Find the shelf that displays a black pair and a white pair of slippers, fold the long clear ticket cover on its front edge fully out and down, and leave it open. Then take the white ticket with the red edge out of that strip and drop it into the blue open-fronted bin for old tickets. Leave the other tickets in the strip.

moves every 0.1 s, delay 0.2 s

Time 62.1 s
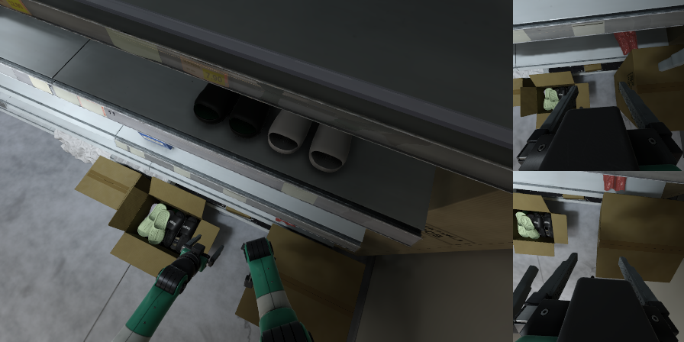C570 R502720253500600500591500459080e513615211 L459719263520588544591500459080e427628191

hold
B500503500
B500509500
B500518500
B500528500
B500537501
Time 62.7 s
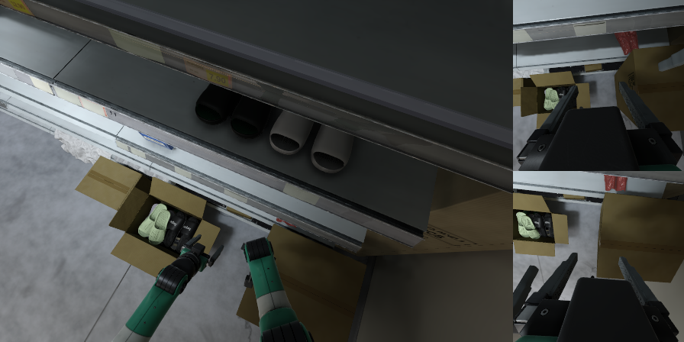C570 R502720253500600500591500459080e514615210 L460719263520588544591500459080e428628191

B501545501
B501552501
B501558501
B500563501
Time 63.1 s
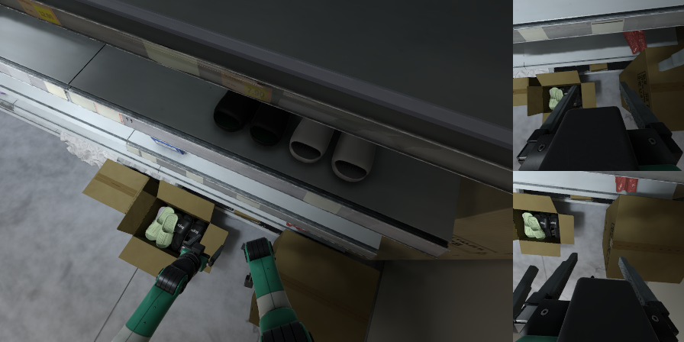C570 R502720252500600500591500459080e516615209 L460719263520588544591500459080e430628190

B500566501
B500568501
B501569501
B501569501
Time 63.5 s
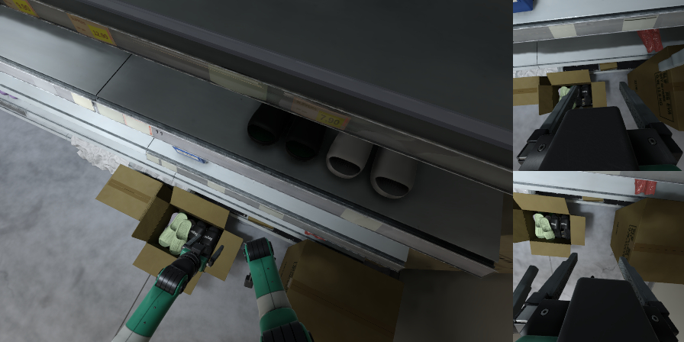C570 R502720253500600500591500459080e517615209 L459719263520588544591500459080e430628190

B501568500
B501565500
B500561501
B500556501
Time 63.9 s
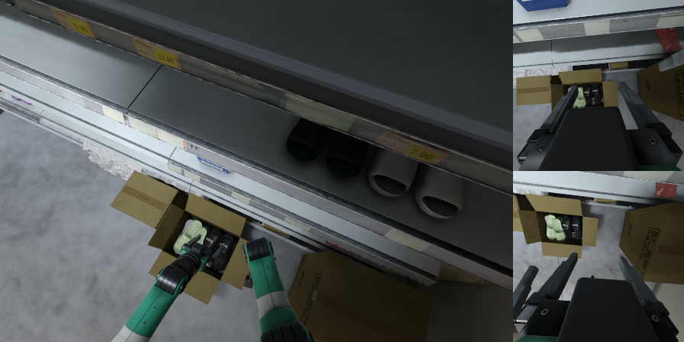C570 R502720253500600500591500459080e517615209 L459719263520588544591500459080e430628190

B500549501
B501542501
B501534501
B500525500
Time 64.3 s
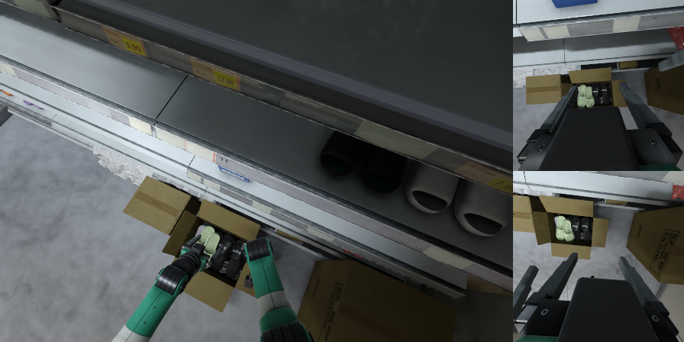C570 R502720253500600500591500459080e513615211 L459719263520588544591500459080e427628191

B500516500
hold
hold
hold
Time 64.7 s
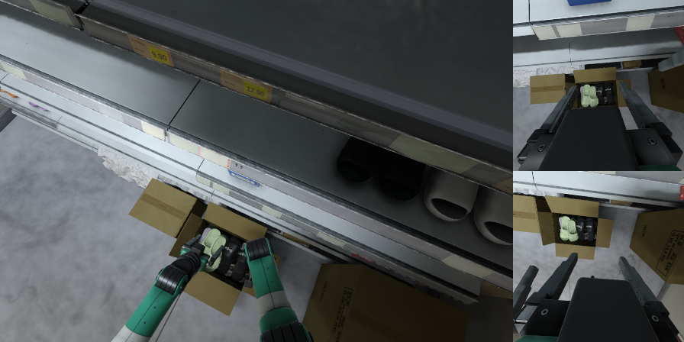C570 R502720253500600500591500459080e514615210 L459719263520588544591500459080e427628191

hold
hold
L509480510504500498500
L518460521509500496500
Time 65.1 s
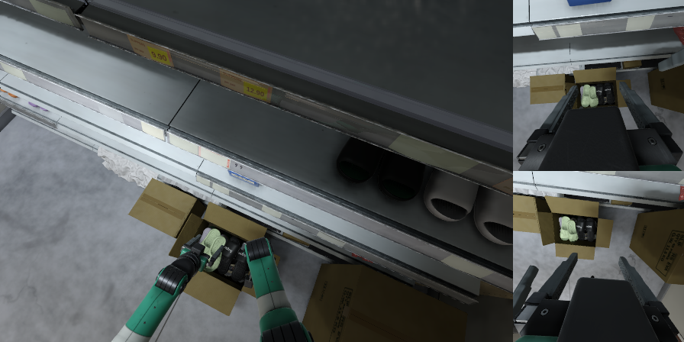C570 R502720253500600500591500459080e513615211 L459719263520588544591500459080e427628191

L525445529512501495500
L526442531513501494500
L527441531513501494500
L527440531513500493500
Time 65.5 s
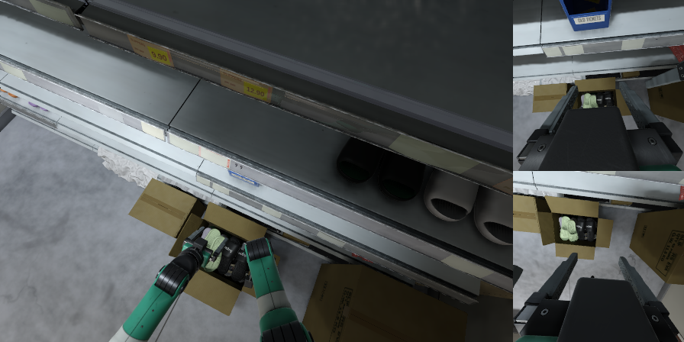C570 R502720253500600500591500459080e513615211 L466703271524581553591500458080e425628190

L527439531513500493500
L527440531513500494500
L526440530514501494500
L527440531514501494500
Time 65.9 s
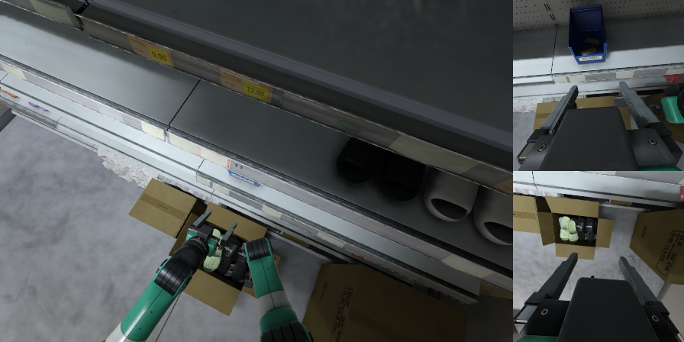C570 R502720253500600500591500459080e513615211 L474685281529571563591500458080e424628191

L526440530513501494500
L526440531513501494500
L526440530513501494500
L525441529513500494500
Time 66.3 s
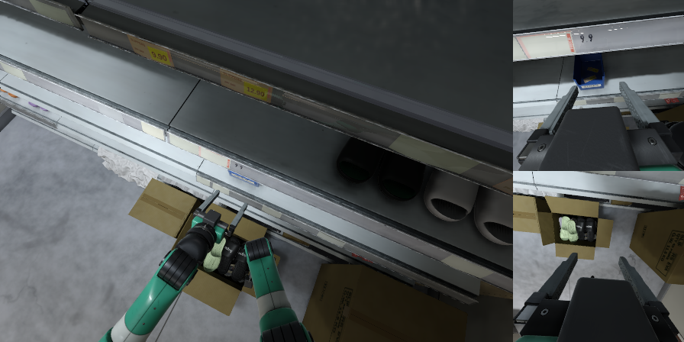C570 R502720253500600500591500459080e513615211 L484664291534559573591500457080e426629196

L522448525512500494500
L518458520510500495500
L511473513
hold
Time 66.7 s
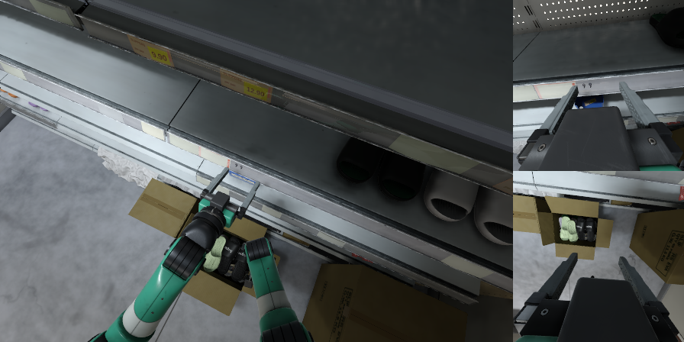C570 R502720253500600500591500459080e513615211 L492645301538545581590500457080e431630203

L502496502
hold
hold
hold
L504513513497501501500
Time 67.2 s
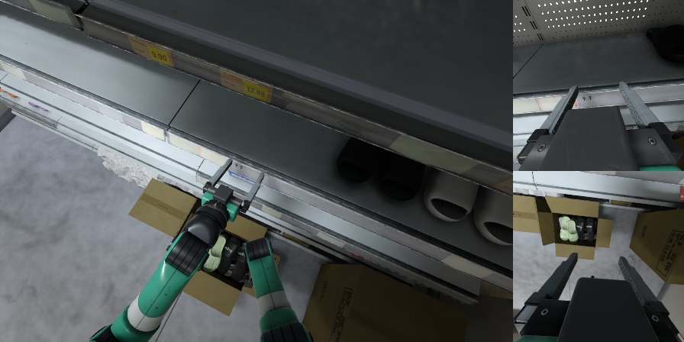C570 R502720253500600500591500459080e513615211 L494640303539541582590500457080e433630206

L508524525494501503500
L509526527493500503500
L506520518493500503500
L502516506
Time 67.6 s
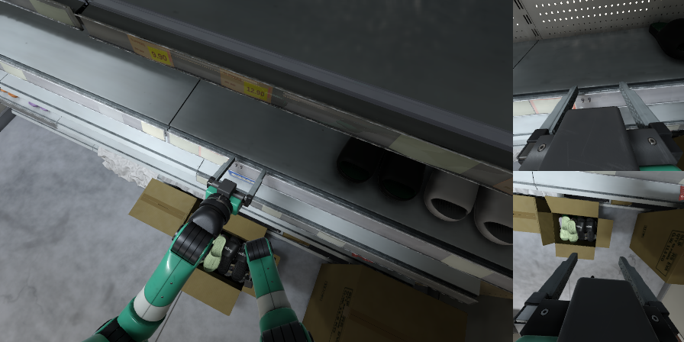C570 R502720253500600500591500459080e513615211 L496645308539545580590500456080e436630209

L499513499
L497511493
L495510490
L494511486
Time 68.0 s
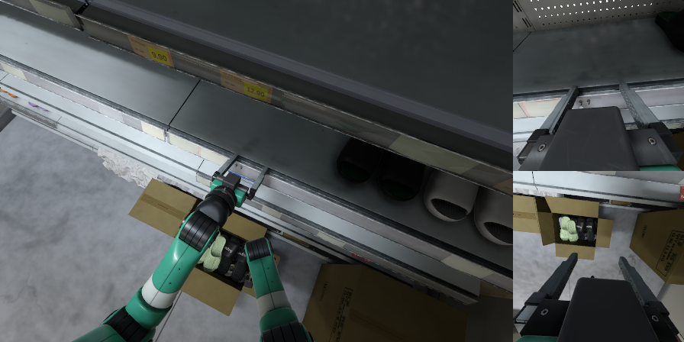C570 R502720253500600500591500459080e513615211 L497649311539548579590499456080e439630214

L493510484
L493508485
L495506489
L495504490
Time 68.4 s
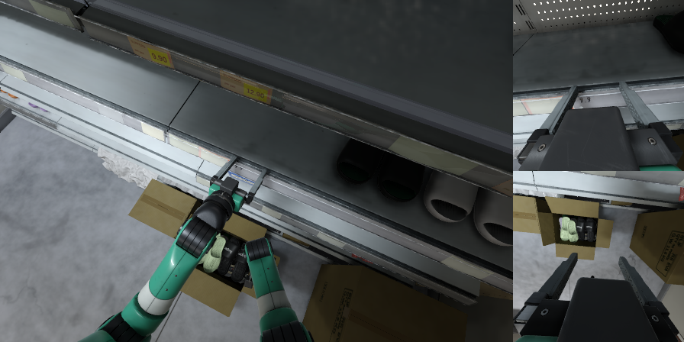C570 R502720253500600500591500459080e513615211 L496648309539546580590499456080e437630211

L495504489
L493507485498500502500
L491511482
L491516481
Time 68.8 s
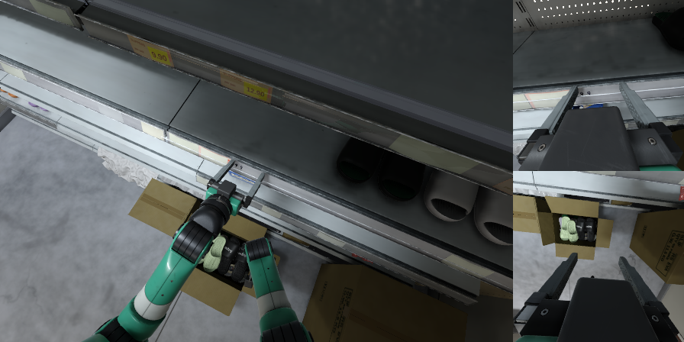C570 R502720253500600500591500459080e513615211 L494648306539548579590499456080e436630209

L492517485
L495512490
L497507494
L500498500
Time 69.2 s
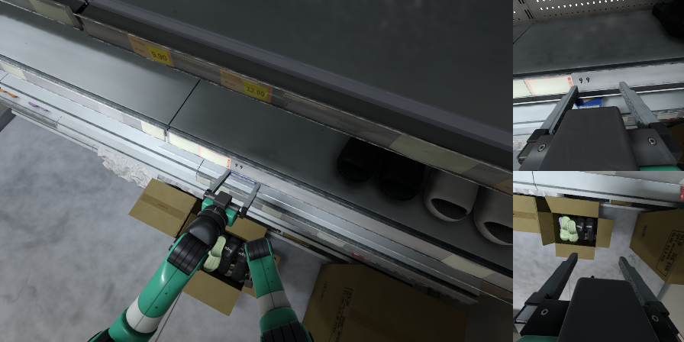C570 R502720253500600500591500459080e513615211 L491653300538550578590500456080e431630203

L499493505
L485492513501500500500
L469495522503500499500
L455499526505500498500
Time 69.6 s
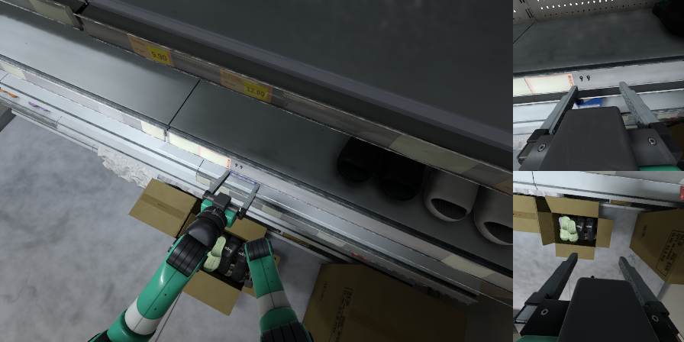C570 R502720252500600500591500459080e513615211 L491652301538550578590500456080e431630204

L451501527505500498500
L454501525505500498500
L461501521504500498500
L474500514
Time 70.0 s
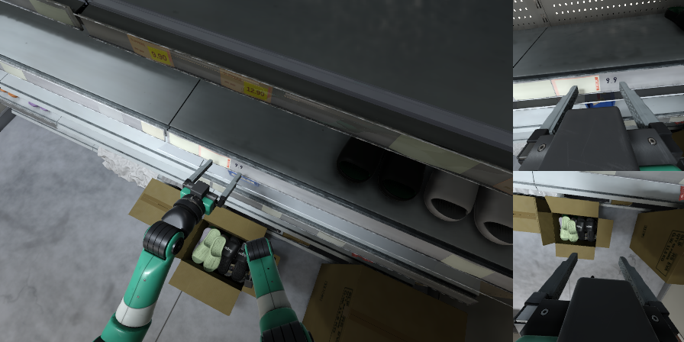C570 R502720253500600500591500459080e513615211 L475652310540544580590500456080e433630202

L487500507
L496500502501499500500
hold
hold
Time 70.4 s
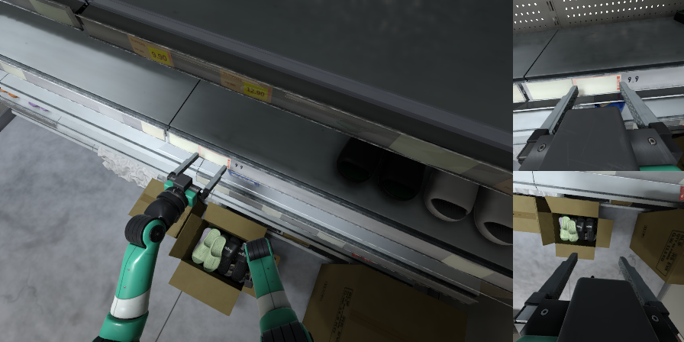C570 R502720253500600500591500459080e513615211 L468652314540542581590500456080e434630203

hold
L502503506
L504506511499500501500
L505506513
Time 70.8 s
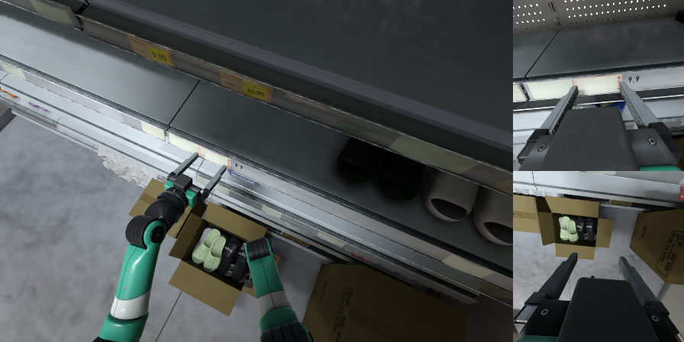C570 R502720252500600500591500459080e513615211 L468652314540542582590500457080e434630203

L505506511
L504504508
L503503506
L502501505
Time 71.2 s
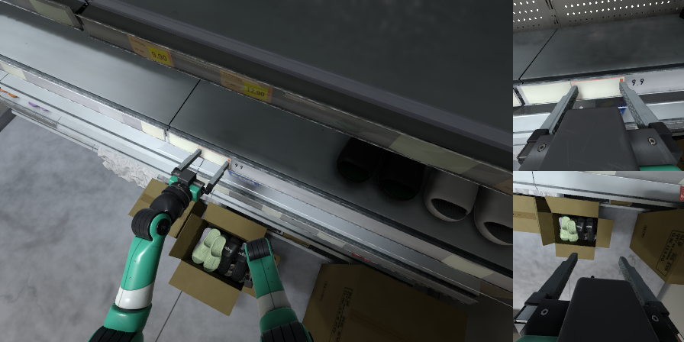C570 R502720253500600500591500459080e513615211 L470654318539543581590500457080e434630207

L503499506
L504497507
L504495507500501499493
hold
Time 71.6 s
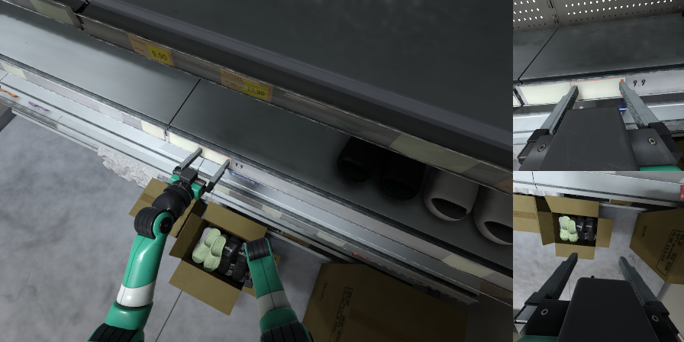C570 R502720252500600500591500459080e513615211 L470654319538543582591501458080e435630209

hold
L504499505500501499493
hold
L504500505500501500493
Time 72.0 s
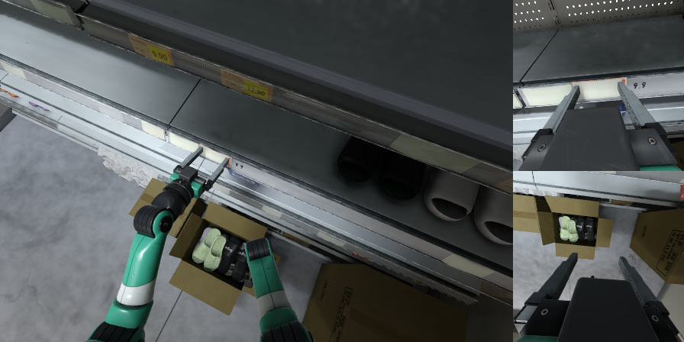C570 R502720252500600500591500459080e513615211 L470653319538543582591500458068e435630209

hold
L504501505500501500493
hold
L503501505500501499493
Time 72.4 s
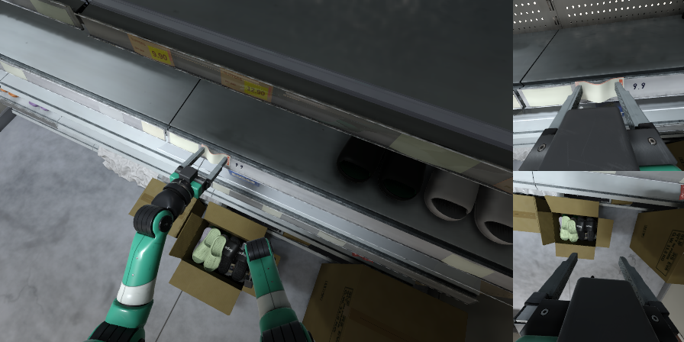C570 R502720252500600500591500459080e513615211 L470653319538543582590501457057e435630209

hold
L503502505500501500493
hold
L504502504500501500493
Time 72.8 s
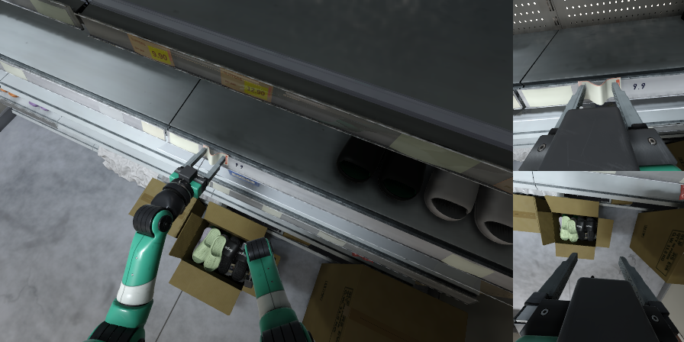C570 R502720252500600500591500459080e513615211 L470653319539543582590500457045e435630209

hold
L504502504500500499493
hold
L503502505500500500493
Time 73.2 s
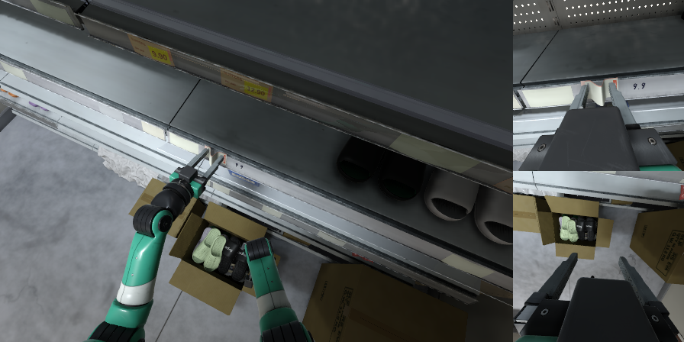C570 R502720252500600500591500459080e513615211 L470653319539543582590501457034e435630209

L503501505500501500500
L503501505500501500493
hold
L503501505500500500493
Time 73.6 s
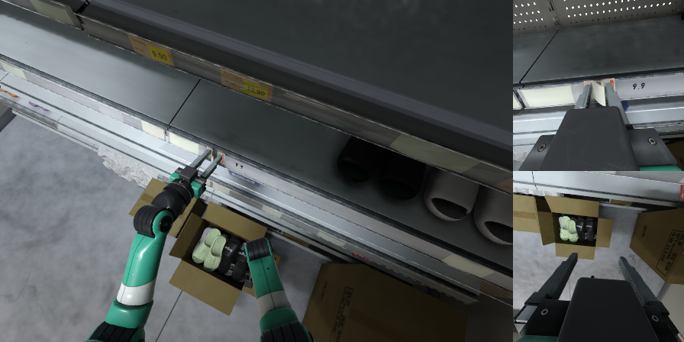C570 R502720252500600500591500459080e513615211 L470653319539542582590500457022e435630209

hold
L503502505500500500493
hold
L502502505500500500496
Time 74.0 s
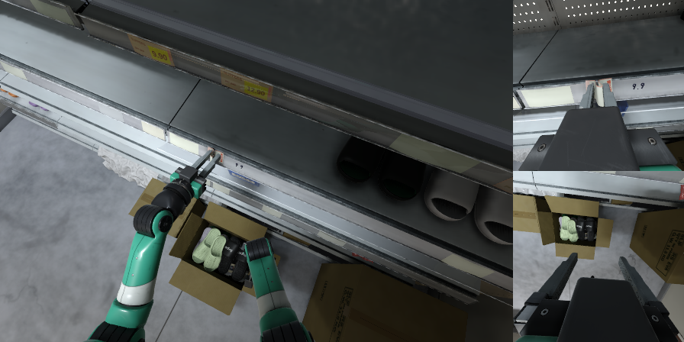C570 R502720252500600500591500459080e513615211 L470653319539543582590500457011e435630209

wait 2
L502501505
L501498503500500500497
L500494501
L498487499500500500497
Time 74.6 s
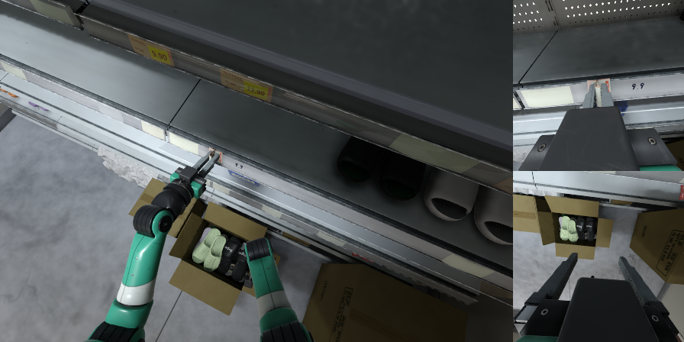C570 R502720252500600500591500459080e513615211 L470653319539543582590500457009e435630209

L496481493501500500500
L489480478504500498497
L482483462506500497500
L475498448500500500500
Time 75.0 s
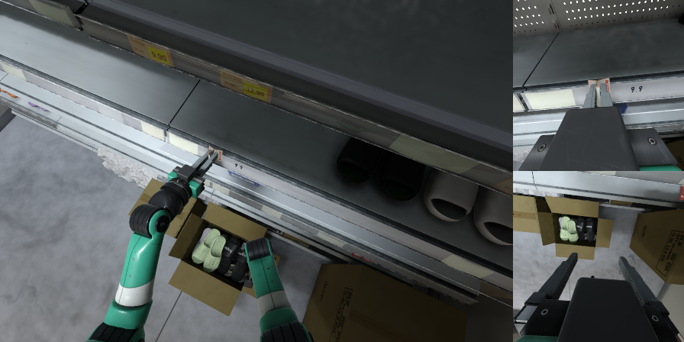C570 R502720253500600500591500459080e513615211 L470649318539542582590500457006e435630208

L474511446492500504500
L482513461491500504497
L491509479
hold
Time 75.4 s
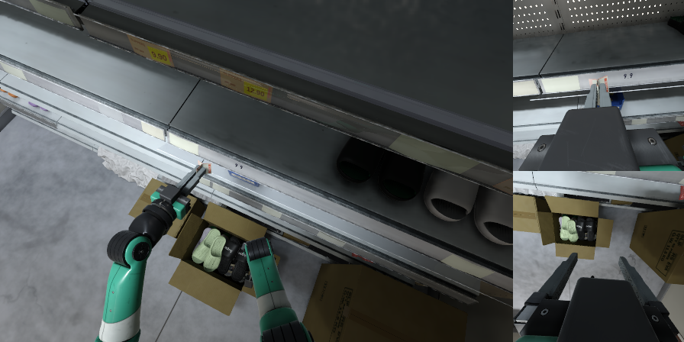C570 R502720252500600500591500459080e513615211 L461648301539544581590500457003e434628190

L500501498499500500504
L500500500
hold
hold
